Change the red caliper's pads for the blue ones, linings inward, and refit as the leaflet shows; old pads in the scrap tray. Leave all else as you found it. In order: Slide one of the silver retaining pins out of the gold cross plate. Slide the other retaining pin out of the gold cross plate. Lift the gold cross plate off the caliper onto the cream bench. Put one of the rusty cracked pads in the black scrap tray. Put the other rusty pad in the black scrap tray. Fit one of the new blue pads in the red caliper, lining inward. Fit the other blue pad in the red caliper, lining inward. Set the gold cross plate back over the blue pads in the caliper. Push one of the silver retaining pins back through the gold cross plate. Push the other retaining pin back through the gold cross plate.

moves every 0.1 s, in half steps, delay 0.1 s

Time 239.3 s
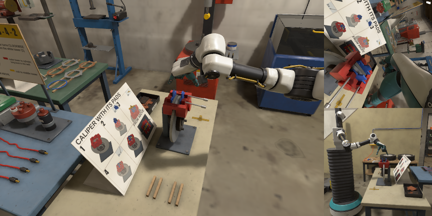C538 R516603418513588545404500527071t515488623i515604624m506544574r490540566l479539559e607584374

R520496521506518501500t500517501i499488501
R533506535509532501500t500515501i500488500
R539516541510538499500t500513500
R536524534508534498500t500514500i500492499
R524524523505522499500t500513500i500488500
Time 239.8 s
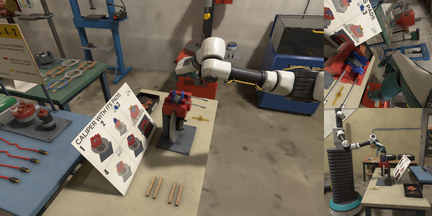C538 R522606426523586546412498547040t515511624i515588625m506544574r490540566l479539559e607586373

R513516510t500511500i500487500
R506504501503504499500t500509500i500488500
Rt500501500i500495500
Rt500502500i500495500m500500499r500500499
Rt500501500i500496500m500499500r499500500
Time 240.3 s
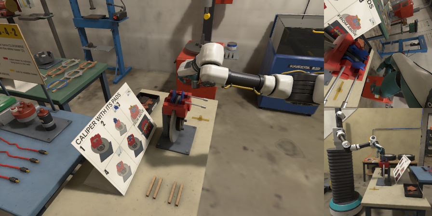C538 R524608428526585546415498552023t515521624i515574625m506544574r490540566l479539559e607587372

Rt500503500i500495500
Rt500501500i500498500m500500501r500500501 B500499500
Rt501507499i501493499m500501499r500500499l500500499 B501493501
Rt500499500i499500500m500501500r501500500l501500500 B502482501
Rt500505499i500495499r500500499 B504470502
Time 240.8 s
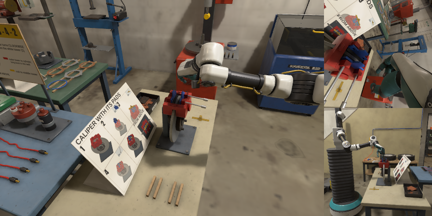C538 R524607429526585547414498552014t515526624i516567625m506544573r490540565l479539559e607587375

Rt500499500i500501500m500500501r500500501l500500501 B505462502
Rt500505499i500495499m500499500r500500499l500500499 B505458503
Rt501509498i501491498m500500497r500500497l500500497 B505459503
Rt501511497i501489497m500500497 B504465503
Rt499495501i499505501m500500501r500500502l500500501 B503474502
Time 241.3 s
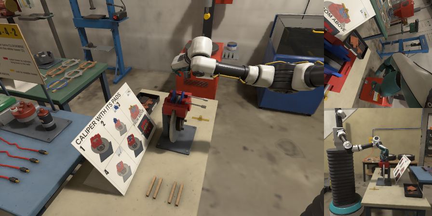C538 R519609449526585546414498551005t516532623i516561624m506543572r490540564l479539557e603587391

Rt499491502m500500502r500500502l500500502 B502487501
Rm500500502r500500502
Rm500500501r500500501l500500501
R502496497m500500501
hold
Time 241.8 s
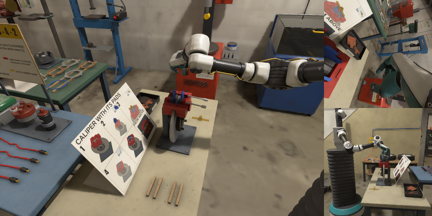C538 R517607451525585547414498551015t515525624i515568625m506543574r490540566l478539559e601587398

hold
hold
hold
hold
hold
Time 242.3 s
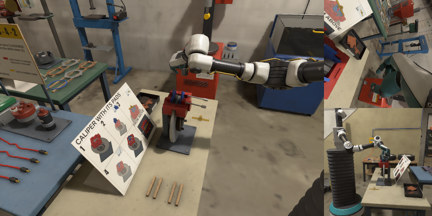C538 R517608452525585547414498551016t515525624i515568625m506543574r490540566l478539559e601587398

hold
hold
R510496515494504506500
R521498531489510512500
R536514546479516516500
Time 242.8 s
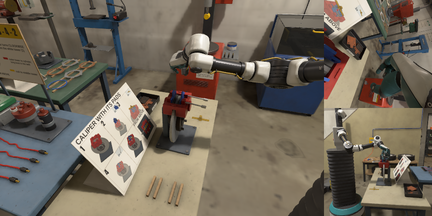C538 R519608454524587543415497553016t515525624i515568625m506543574r490540566l478539559e604584400

R544538548476520518500
R545564549474518517500
R546580548478512515500
R546590545484500512500
R546592540491490511500
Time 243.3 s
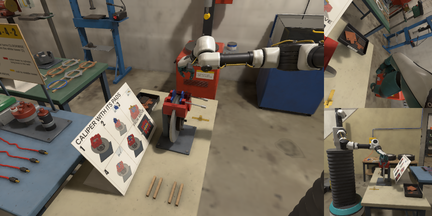C538 R528624466517596524422498562016t515525624i515568625m506543574r490540566l478539559e615573408

R544594532498474511500
R546594524507462508500
R547596506516450505500
R547596486523444500500
R544596463523452492500
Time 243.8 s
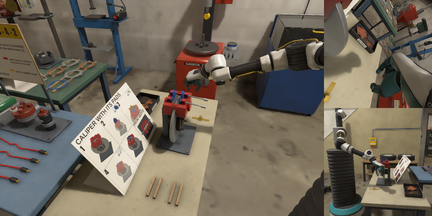C538 R538647471504594534407491535016t515525624i515568625m506543574r490540566l478539559e625575408

R541592445521468487500
R532580436516490484500
R529570434514508483500
R520550445510520487500
R515532458509524492500
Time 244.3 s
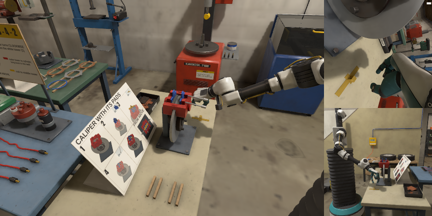C538 R546666458512588546404499527016t515525624i515568625m506543574r490540566l478539559e631591399

R506512478505516496500
hold
hold
R501496498
hold
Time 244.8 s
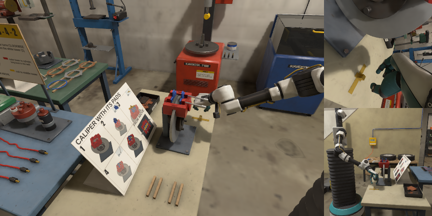C538 R547668456517587547406500534016t515525624i515568625m506543574r490540566l478539559e631595397

R500504496
R502522497
R502540497
R500546496
R499544495
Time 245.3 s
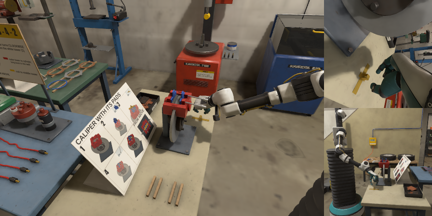C538 R548675456517587547406500534016t515525624i515568625m506543574r490540566l478539559e628600392

R500538496
R500526496
hold
hold
R501496498
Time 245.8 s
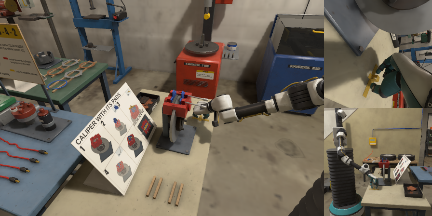C538 R548681455516587547406500533016t515525624i515568625m506543574r490540566l478539559e625604388

hold
Rt500504500i500496500
hold
Rt500504500i500496500
Rt500504500i500496500
Ri500496500
Rt500503500i501495500
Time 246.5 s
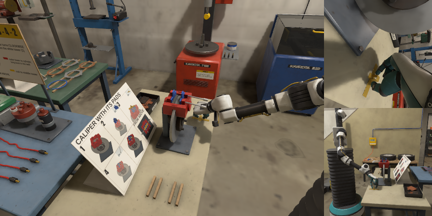C538 R548681455516587547406500533008t515530624i515563625m506543574r490540566l478539559e625604388

Rt500503500i501495500
Rt500503500i501495500
Rt500504500i500499500
Rt500502499i500497499
Rt501507498i501493497m500500497r500500498l501500498
Ri501491497r500500497
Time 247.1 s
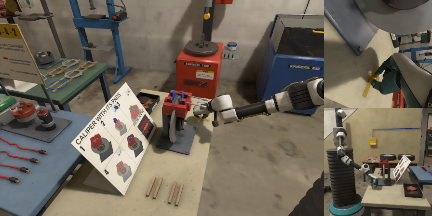C538 R548681455516587547406500533003t515533624i516559626m506543574r490540566l478539559e625604388

Rt500508498m500500497l501500497
Rm500500497r500500497
Rm500500497r500500497l501500497
Rt501508498m500500497r500500497
hold
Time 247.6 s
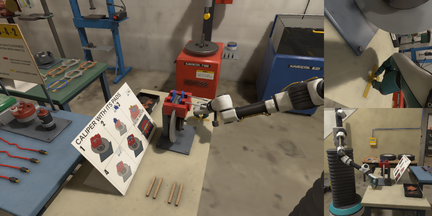C538 R548681455516587547406500533003t515533624i516558625m506544569r490540561l479539555e625604388

Rm500500497r500500497l500500498
R501488498
R500470500
R500456500m500500497r499501498l500501499
R501450498
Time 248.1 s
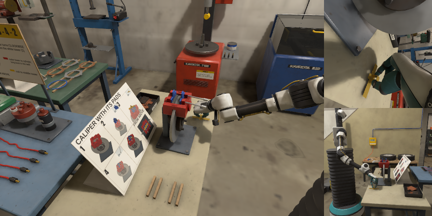C538 R547677456516587547406500533003t515533624i516558625m507544566r491540558l479540553e628602391

R502458497500502500500
Rm500501498r500501499l500501499
R499490497
hold
Rr500502499l500501499
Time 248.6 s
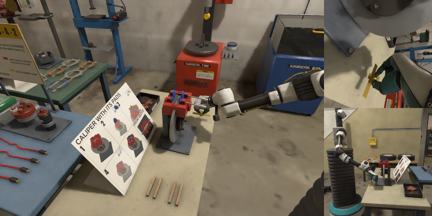C538 R548672455517587547406500534003t515533624i516558625m507545562r490541557l478541551e630598394

hold
hold
B500498496
B499493484
B499487467
B498480451
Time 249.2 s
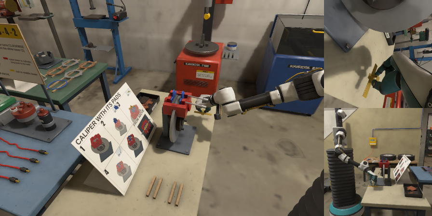C538 R555672461519587546408500538003t515533624i516558625m507545562r490543556l478542551e635598397

R503500502500500500500 B497475439
B496471430
B496470428
B496472431
R499492495 B496475438
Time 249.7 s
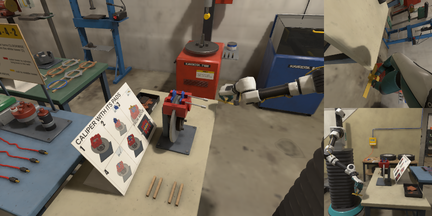C538 R600672489529587540419500559003t515533624i516558625m507545562r490543556l478542551e662598407

B497480451
B498487468
B499494485
hold
hold
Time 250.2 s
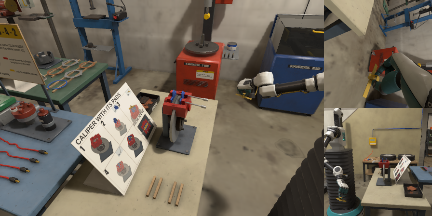C538 R622672496533587537425500567003t515533624i516558625m507545562r490543556l478542551e675598409

hold
hold
hold
hold
hold
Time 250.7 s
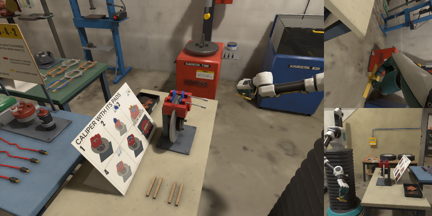C538 R621672496533587537425500567003t515533624i516558625m507545562r490543556l478542551e675598409

hold
R500478507
R502460520499500497500
R494432534497502494500
R483414538493502492500
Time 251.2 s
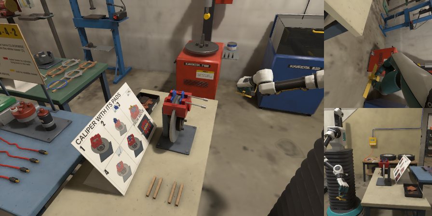C538 R622666499535586537426501567003t515533624i516558625m507545562r490543556l478542551e675594412

R456404528487500486500
R432408509480498482500
R410422485474492481500
R401434468469486482500
R397446455467478486500
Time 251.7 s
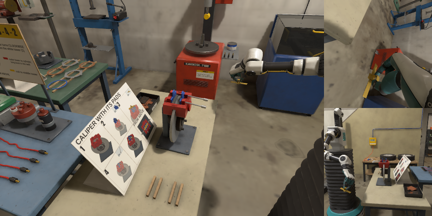C538 R606648501544586524424522562003t515533624i516558625m507545562r490543556l478542551e661591419

R395450449465472489500
R397454446467468493500
R399454442468466495500
R402454441470462499500
R401454439471458502500
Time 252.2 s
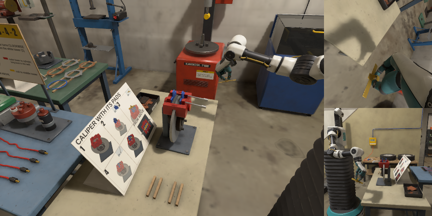C538 R582637488545589512414539532003t515533624i516558625m507545562r490543556l478542551e635593418

R404454438473456503500
R406452434474456506500
R409450434477454508500
R410448432478452510500
R415448431481450512500
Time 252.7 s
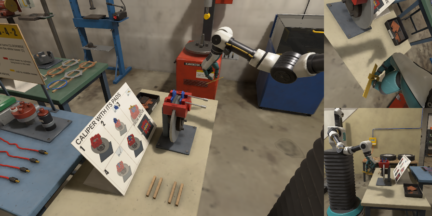C538 R560627473537593510408537491003t515533624i516558625m507545562r490543556l478542551e615587414

R415446428482448515500
R417446427484446516500
R417444427484446516500
R421442425487446518500
R422442423489446519500
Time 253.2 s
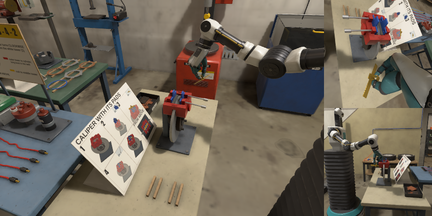C538 R539615457520597509418522448003t515533624i516558625m507545562r490543556l478542551e599578410

R426442420491444520500
R430444418492444521500
R433446413493446524500
R436450410493448524500
R438458407494452522500
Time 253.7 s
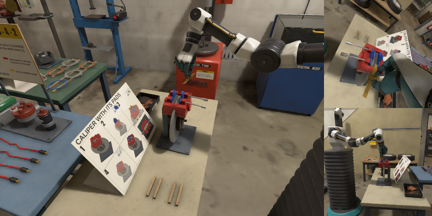C538 R521603438498600508447506416003t515533624i516558625m507545562r490543556l478542551e587569403

R444470408496458519500
R458488420499470513500
R473504443499484509500
R489520466
R497530485499498502500
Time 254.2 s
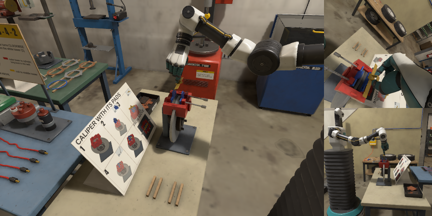C538 R511602422487599505466500406003t515533624i516558625m507545562r490543556l478542551e582570396

R503522495
hold
hold
R502496497t501509497i501493498
hold
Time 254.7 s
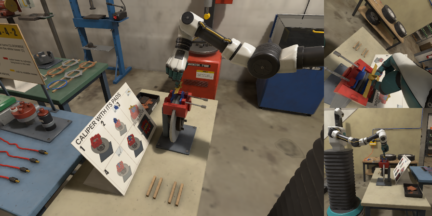C538 R511605422487599504467500406003t515533624i516558625m507545562r490543556l478542551e583572396

hold
R502506497500502500500
R504516498500504500500
R502522497
R499520497
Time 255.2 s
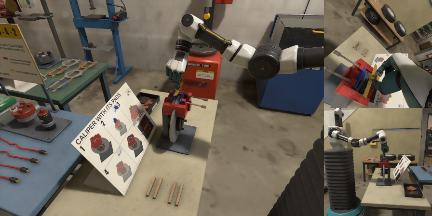C538 R511608422487599504465500406003t515534624i516559625m507545562r490543556l478542551e583573396

R497518498
R499518497503502502500
R504518498505502512500
R510520494509500521500
R515520495512500532500
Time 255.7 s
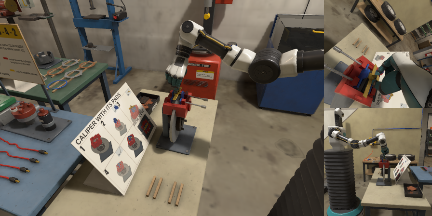C538 R510613422481598507464500407003t515534624i516559625m507545562r490543556l478542551e587580396

R517518491514500536500
R514518492511500529500
R508516493507498520500
R501514494
R500510493
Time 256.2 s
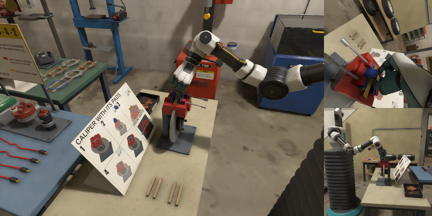C538 R512618421462591514465500406003t515534624i516559625m507545562r490543556l478542551e598595396

R499506490
R499502490
hold
hold
R501498494
hold
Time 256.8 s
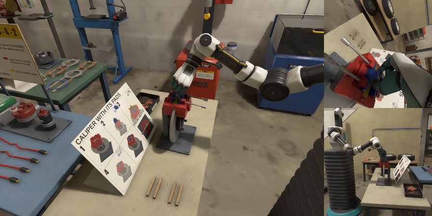C538 R511619420462591514465500406004t515533624i516557625m507545562r490543556l478542551e598595395

hold
Rt501504499i501497499
Rt500501500i500501500
Rt500498500i500502500
Rt500497500i499505500
Rt500494500i499508500m500500502r500499502l500499501
Rt500494500i499507500m500499507r500497503l501497503
Rm500499505r500498506l500499504
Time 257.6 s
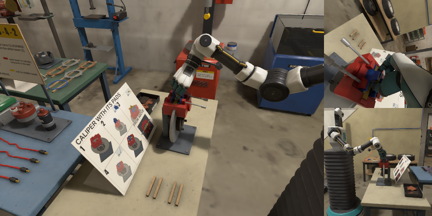C538 R511619420462591514465500406014t515526624i515565625m507544565r490541557l478541552e598595395

Rt501500500i500502500m500499507r500499504l500499503
R501488498m499500505r500500503l501499506
R501478498t500502500m499500505r500500502
R501464498r500500502
R502454497m500500502r500500502
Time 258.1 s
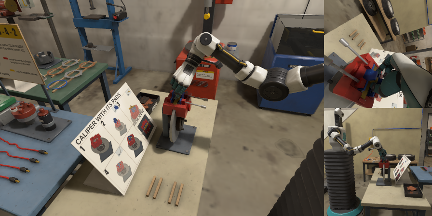C538 R511616420462591514465500406014t515526624i515567625m506543573r490540563l479539559e598595395

R502452497r500500502
R502458497r500500502
R502470497r500500502
hold
hold
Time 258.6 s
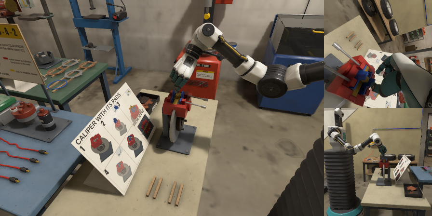C538 R511609420462591514465500406014t515526624i515567625m506543574r490540566l479539559e596592397

hold
R505480499t500505500i500496500
R512462495
R531444495500500500500i500496500
R551442488499500497500t500501500
R576454479499498495500t501506498i501493498m500500499r500500499l500501499
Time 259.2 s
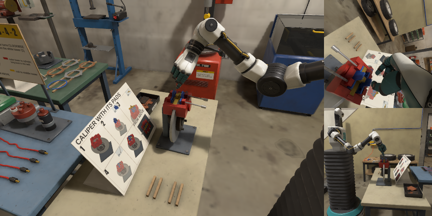C538 R514602420462591514465500406007t515531624i516564625m506543574r490540566l479539559e599592399

R592472468497498494500t500502499i500497499m500500501r499500500l500501500
R599496460497498494500t501508498i501492498m500500499r500500498l500500499
R599516453497498494500t501511497i502489497m500500497r500500497l500500497
R589538450497498494500t501513496i502488496
R576556452499498495500t499496501i499504501m500500501r500500502l500500502
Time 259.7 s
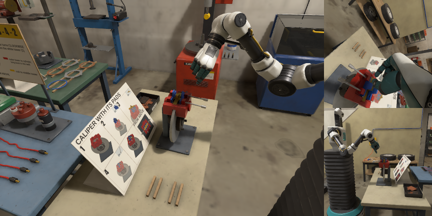C538 R536600412466593513466500406000t516541622i517553623m506543572r490540563l479539557e620600407

R554570462498498496500t499491503i498509503r500500502l500500502
R536576474r500500502
R516564488m500500501r500500501l500500501
R506546494m500500501
R499524497
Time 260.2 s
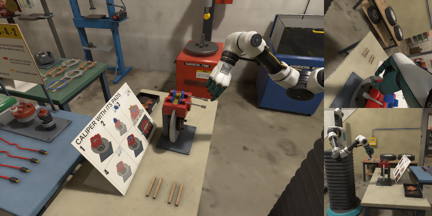C538 R546615406467594511467500406005t515533624i516561625m506543574r490540565l478539559e634606406

hold
hold
hold
R498510499
R496524500
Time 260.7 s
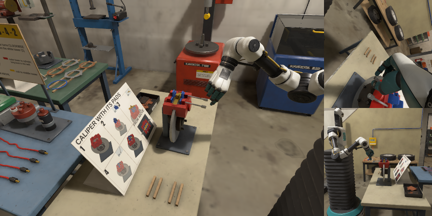C538 R546618406467594511467500406005t515532624i516561625m506543574r490540566l478539559e634607405

R494532499
R494526499
R490514501
R485504503
R481494505
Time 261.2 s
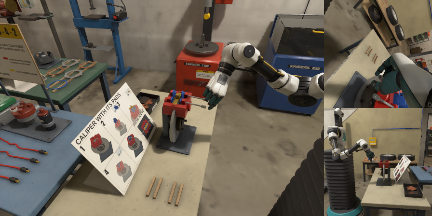C538 R544624407468594511467500406005t515532624i516561625m506543574r490540566l478539559e632609401

R479490504
R474490506
R464492510
R458492513
R455492514
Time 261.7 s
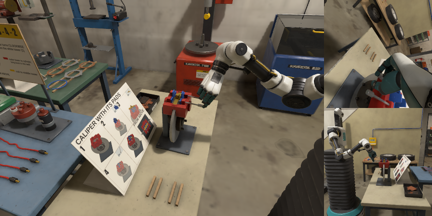C538 R537623409468594511467500406005t515532624i516561625m506543574r490540566l478539559e623608399

R456492512
R458492513
R467494509
R473494507
R479496504
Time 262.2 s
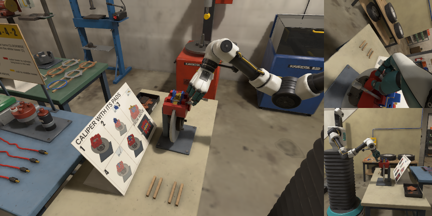C538 R527622412468594511467500406005t515532624i516561625m506543574r490540566l478539559e612605396

R484496504
hold
R498492499
R501480498
R506468497i499501500
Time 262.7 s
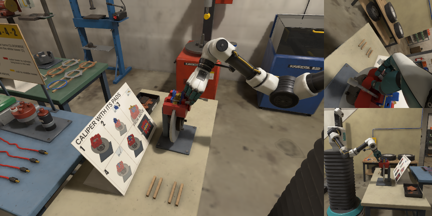C538 R526621413468594511467500406005t515532624i516561625m506543574r490540566l478539559e610604396

R519460495
R534458494
R556476502
R573494514
R587506525
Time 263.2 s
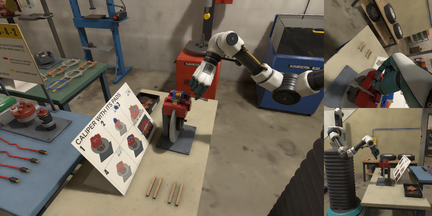C538 R535615414467594512466500406006t515532624i515562625m506543574r490540566l478539559e620604403

R591512527
R573518521
R548526514
R520532505
R503534502
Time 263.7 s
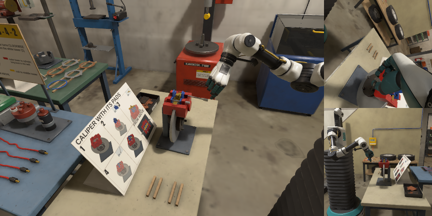C538 R549620419467594512466500406006t515532625i515562625m506543574r490540566l478539559e639600413

R489522503
R481506505
R478494506
R478492501
R473490503
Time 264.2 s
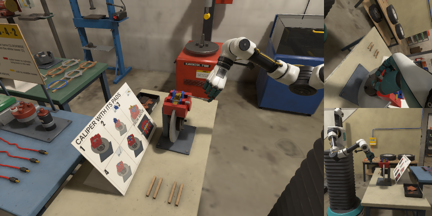C538 R546624420468594511467500406005t515532625i516561625m506543574r490540566l478539559e636602410

R464490507
R456492512
R454492513
R456492512
R459492511
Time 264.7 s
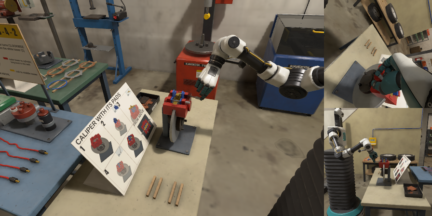C538 R537622423468594511467499406005t515532625i515561625m506543574r490540566l478539559e623602406

R466494511
R472494509
R481496505
R485496503
hold
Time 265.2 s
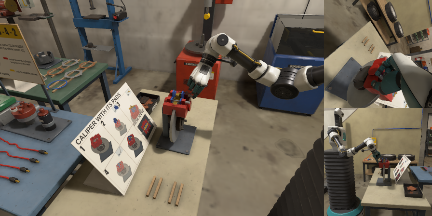C538 R530622425468594511467500406005t515532625i515561625m506543574r490540566l478539559e614600404

R497492498
R501480498
R505464496
R513456494
R519454490
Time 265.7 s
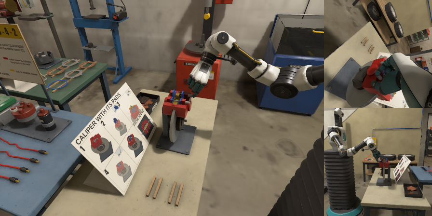C538 R531618425467594511467500406006t515532625i515562625m506543574r490540566l478539559e615599405

R519472490
hold
hold
hold
hold
